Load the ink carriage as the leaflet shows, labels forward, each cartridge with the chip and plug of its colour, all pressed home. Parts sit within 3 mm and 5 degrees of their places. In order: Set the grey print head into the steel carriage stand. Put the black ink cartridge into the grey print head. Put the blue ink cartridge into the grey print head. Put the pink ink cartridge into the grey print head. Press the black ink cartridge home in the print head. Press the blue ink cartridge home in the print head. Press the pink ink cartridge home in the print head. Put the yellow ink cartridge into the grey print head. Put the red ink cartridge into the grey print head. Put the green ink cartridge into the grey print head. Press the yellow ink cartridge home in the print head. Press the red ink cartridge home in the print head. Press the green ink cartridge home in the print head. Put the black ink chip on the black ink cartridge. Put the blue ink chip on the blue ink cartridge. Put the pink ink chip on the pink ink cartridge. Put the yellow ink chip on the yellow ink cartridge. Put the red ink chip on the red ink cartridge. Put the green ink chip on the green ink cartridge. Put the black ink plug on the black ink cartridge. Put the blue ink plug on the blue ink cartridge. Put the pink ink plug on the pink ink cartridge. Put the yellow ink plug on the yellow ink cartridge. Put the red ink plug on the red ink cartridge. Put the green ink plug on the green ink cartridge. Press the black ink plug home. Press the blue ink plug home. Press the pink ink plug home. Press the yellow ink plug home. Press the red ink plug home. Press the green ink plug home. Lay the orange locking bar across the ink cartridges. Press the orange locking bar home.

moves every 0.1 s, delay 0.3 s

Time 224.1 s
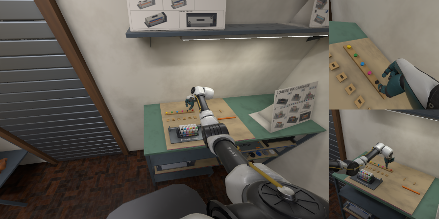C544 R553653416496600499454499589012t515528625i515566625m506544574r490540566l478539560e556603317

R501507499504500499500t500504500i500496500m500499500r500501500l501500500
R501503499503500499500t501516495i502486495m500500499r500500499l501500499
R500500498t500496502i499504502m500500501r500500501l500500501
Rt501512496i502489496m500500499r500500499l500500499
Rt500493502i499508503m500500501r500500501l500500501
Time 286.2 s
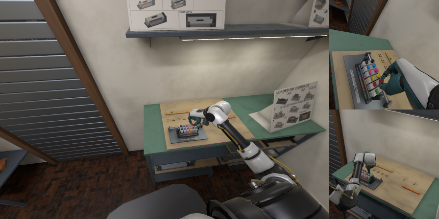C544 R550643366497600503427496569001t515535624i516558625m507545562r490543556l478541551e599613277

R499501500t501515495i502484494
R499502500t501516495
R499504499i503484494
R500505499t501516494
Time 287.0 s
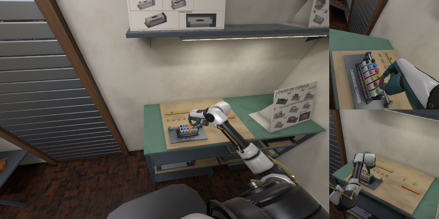C544 R550644366497600504427495568001t515536624i517558625m507545562r490543556l478541551e599614277

R500506500
hold
hold
R499502500t501507498i501491497
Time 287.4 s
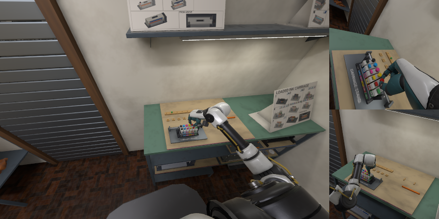C544 R550645366497600504427495568000t515536623i517558625m507545562r490543556l478541551e598614277

R499499500t500499500i500499500
Rt500498500i500502500
R499498500
R499494499
R498488501
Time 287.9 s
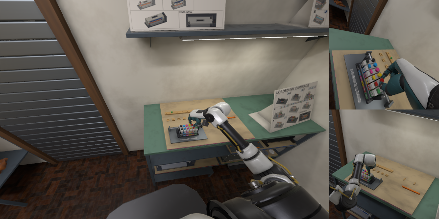C544 R550645365498600503427496569003t515534624i516560626m507545562r490543556l478541551e598614276

R493484509
R486484521m500500502r500499502l500500502
R476489537t500499501i499501500m500497504r500498504l501499504
R468495549t500498501m500500505r500499503l500499503
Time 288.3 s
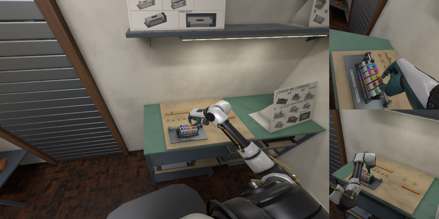C544 R549641367498600503427496569003t515534623i517561625m507545562r490543556l478541551e597613278

R461498558m500498505r500499506l501499505
R459499561500499500500m500500507l501499504
R461503557t500499500r500499505l501499504
R466507551m500501504r500500502
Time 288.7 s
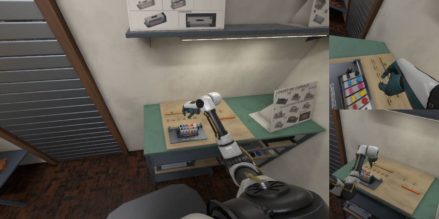C544 R538639385497600503427496569005t515533624i516562625m507544567r490541561l478540555e569621296

R473517540r500500502
R481528529502500499500m500500501r500500501
R487536521
R492530513
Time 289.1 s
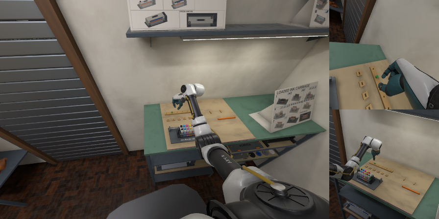C544 R525641404496600502426496568005t515532624i516562625m507543573r490540565l479539559e550613310

R497520505
R500510500
hold
R501499498
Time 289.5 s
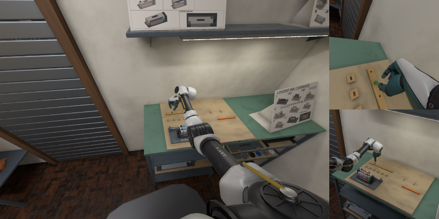C544 R520655413497600502426496567005t515532624i516562625m507543574r490540566l479539559e541603317

hold
R500499498t500498500i499502500
R499505497
R498511495
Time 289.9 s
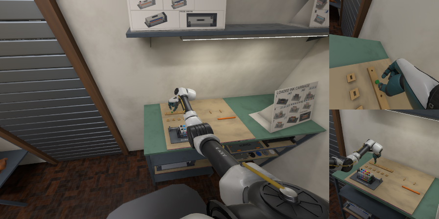C544 R520656413497600503426496568005t515532624i516562625m507543574r490540566l479539559e541604317

R497512495i500501500
R498507498
hold
R500499498
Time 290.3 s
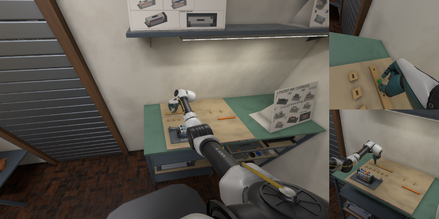C544 R520660412497600503426496568008t515530624i515563625m507543574r490540566l479539559e541605317

hold
hold
hold
hold
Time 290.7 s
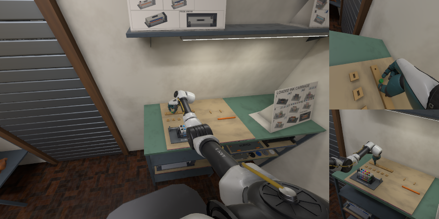C544 R520661412497600503426496568008t515530624i515564625m507543574r490540566l479539559e540605317

R500499498
R500499497
Rt501499501
Rt501498501
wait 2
Rt500501500i500499500
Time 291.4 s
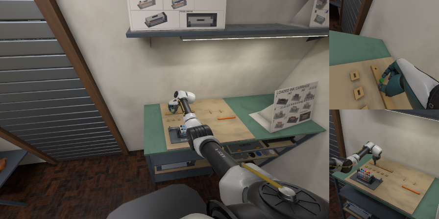C544 R520661411497600503426496568007t515531624i515564625m507543574r490540566l479539559e541605316

Rt501506499i501494499m500500499r500500499l500500499
Rt501510497i501490497m500500497r500500497l500500497
Rt501512497i501489497m500500497l501500497
Ri501492497m500500497r500500497
Rm500500497r500500497l501501498
Rt501510497i501492498m500500497l501500498
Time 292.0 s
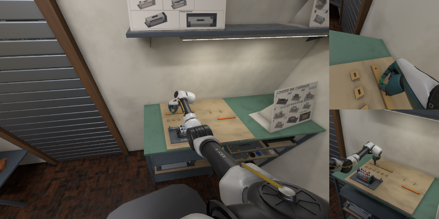C544 R520661411497600503426496568001t515534624i516559624m507543571r490540564l479539557e541606316

Rm500500497r500500497l500500498
Rm500500497l500500498
Rt501511497i502491497m500500497r500501497l500500498
R499497499
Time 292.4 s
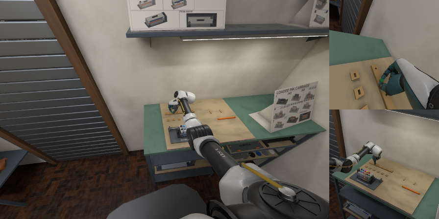C544 R520661411497600503426496568001t515535624i516558625m507544568r490540561l479539555e541605316

R499493499m500501497r500501498l500501498
R500481498
R501462497
R505450492i501490497r499501499l500501499
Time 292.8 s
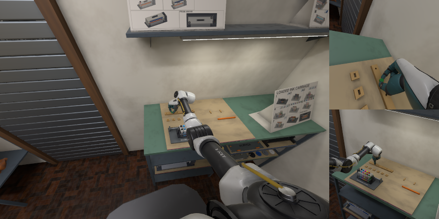C544 R520661411497600503426496568001t515535624i517558625m507544564r490541558l479540552e541606316

R512449482
R522461470499501500500
R533477458499502500500
R541492447499502500500
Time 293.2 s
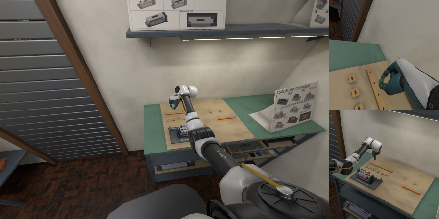C544 R522644408497600504427496568001t515536624i516559625m507545563r490542556l478541551e545609313

R546498440499502501500
R545498440499502501500t502509497i501491496r500501499
R541499445499502500500
R534499453499502500500
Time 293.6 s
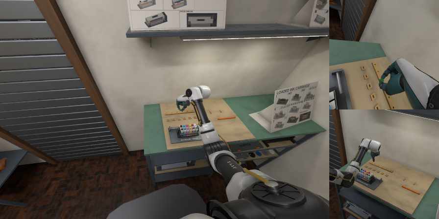C544 R538638389497600504429495570001t515536624i516559625m507545563r490542556l478541551e567620298

R527500462
R519501471499501501500
R510505484
R503508495
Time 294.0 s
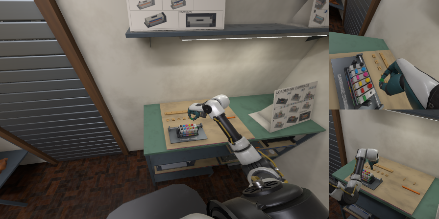C544 R551638371498600504431496572001t515536624i516559625m507545563r490543556l478541551e591616284

R499507500
R498503501
hold
hold
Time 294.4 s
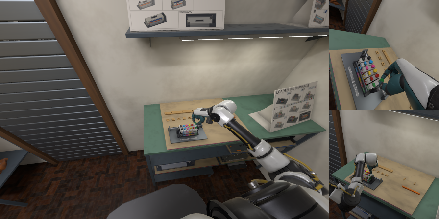C544 R555641366497600503431496572001t515536624i516559624m507545563r490543556l478541551e606605276

hold
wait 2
R498499501
hold
hold
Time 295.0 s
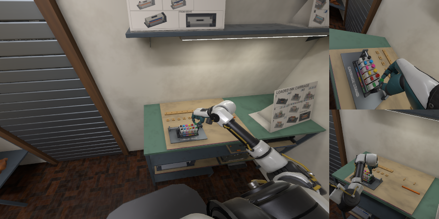C544 R555642366497600503431496572001t515536624i516559624m507545563r490543556l478541551e606606276

hold
R500500499i501490497
R500501498
R500503498
R499503499
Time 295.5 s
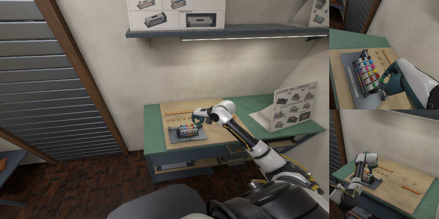C544 R555642366497600503431496572001t515536624i516559625m507545563r490543556l478541551e605606276

R499503500
hold
R499500500
R499500500
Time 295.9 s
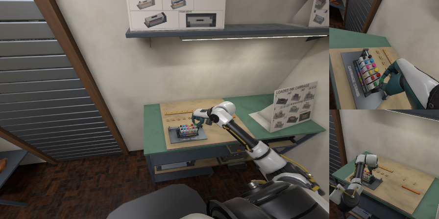C544 R555643366497600503431496572001t515536624i516559625m507545563r490543556l478541551e605607275

hold
hold
R499500500t502514496i503485495
Rt502515495i503484494
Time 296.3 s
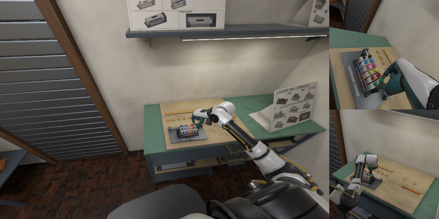C544 R555643366497600503431496572001t515536624i516559625m507545563r490543556l478541551e605607275

R499502500
R499504500
R499505500
R499506500
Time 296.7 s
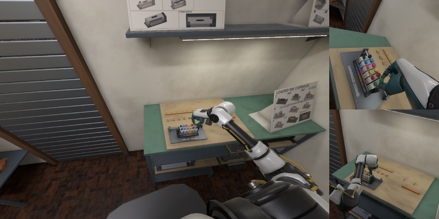C544 R555644366497600503431496572000t515536624i517558625m507545563r490543556l478541551e605607275

R499507500
R499507500
hold
hold
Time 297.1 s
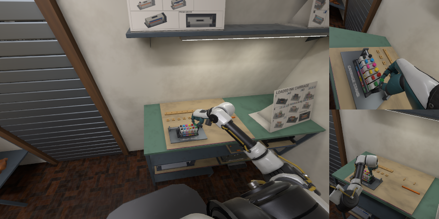C544 R555645367497600504431495572000t515536624i517558625m507545563r490543556l478541551e604609276

hold
R499506500
hold
hold
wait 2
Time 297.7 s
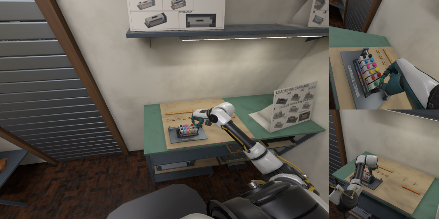C544 R555645367497600504431495572000t515536624i517558625m507545563r490543556l478541551e604609276

hold
R498494502t503514495i501487495
R495484505t503513496i501488496
R486480516500500499500t503512496i502489496
R477483528500499499500
R467491539500498498500t502511497i502489496
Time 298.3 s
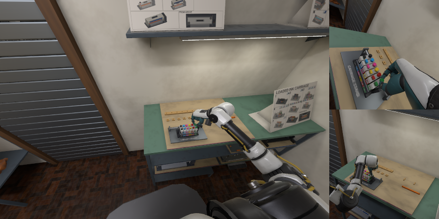C544 R555643367497600503431496572001t515535624i516558625m507545563r490543556l478541551e603608277

R460496548i501490496
R455499554500498498500t501510497
R453500557501497498500
R458509551501497497500
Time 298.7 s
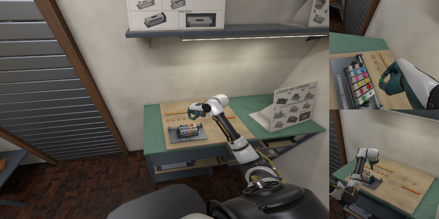C544 R545638379498600503430497571001t516535624i516558625m507545563r490543556l478541551e576620293

R464520543
R472530534501499498500
R479536526
R486539519502499499500
